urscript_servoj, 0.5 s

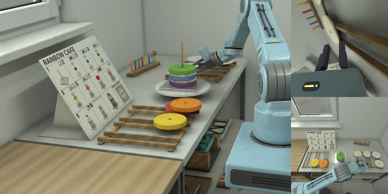R joints 72 58 7 79 -88 -51 -22, 454 -584 46, 84 -9 -54, -54 6 -84, 24. Torso joints 448. Base. Camera -21 1301 570, 35 -88 -31, -94 -35 -5
servoj([1.2532, 1.0178, 0.1261, 1.3792, -1.5283, -0.8923, -0.3771])
rq_move(169)
set_torso([0.448])
set_base([0.000, 0.000, 0.0000])

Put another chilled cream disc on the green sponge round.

servoj([1.1992, 1.0955, 0.1216, 1.2846, -1.5246, -0.8589, -0.3613])
